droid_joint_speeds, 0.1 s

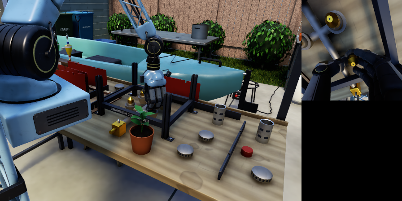R joints -36 43 -39 126 57 31 56, 573 28 93, 0 0 -100, -24 -97 0, 24, tips 0 -21 175, 30 15 176, 0 26 179, -30 14 176. Torso joints 669. Base. Camera -96 -614 544, 65 63 -42, 71 -71 3

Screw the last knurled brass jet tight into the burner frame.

[-0.31, 0.19, -0.36, 0.01, 0.38, 0.17, 1.47, 0.94, 0.000, 0.000, 0.000, 0.000, 0.000, 0.000, 0.000, 0.000, 0.000, 0.000, 0.000, 0.000, 0.004, 0.000, 0.000, 0.00]
